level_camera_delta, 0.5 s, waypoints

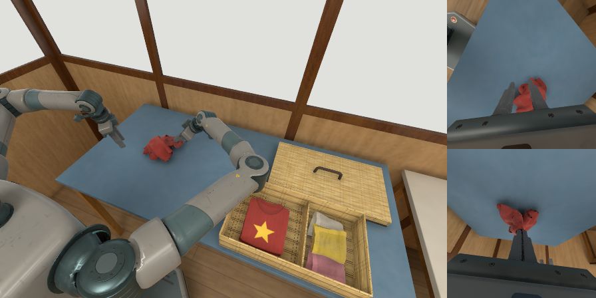R -236 721 761, -65 71 28, -38 1 -92, 3. L -492 692 706, 7 99 16, -39 -12 91, 36. Base. Camera 1658, 1 72 69, 100 -1 0

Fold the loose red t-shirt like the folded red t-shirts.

R521401476500500501501 L500481503496503493503 B500500500
